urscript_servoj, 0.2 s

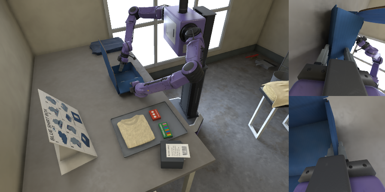R joints 89 40 60 107 -113 -60 93, 522 -135 39, 42 7 -90, 16 -99 0, 13. L joints 67 68 78 99 -15 -44 -1, 466 182 73, 15 -85 -51, 8 -50 86, 50. Torso joints 759. Base. Camera 593 1207 894, -15 -73 -66, -97 24 -5
servoj([1.5537, 0.6916, 1.0398, 1.8632, -1.9754, -1.0480, 1.6273]) # right
rq_move(221) # right
servoj([1.1729, 1.1875, 1.3616, 1.7343, -0.2667, -0.7592, -0.0167]) # left
rq_move(119) # left
set_torso([0.759])
set_base([0.000, 0.000, 0.0000])

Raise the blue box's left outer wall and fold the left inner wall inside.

servoj([1.5466, 0.6860, 1.0375, 1.8507, -1.9742, -1.0405, 1.6211]) # right
rq_move(255) # right
servoj([1.3922, 1.1337, 1.2063, 1.8231, -0.5761, -0.6648, 0.3201]) # left
rq_move(120) # left
set_base([0.000, 0.000, 0.0003])
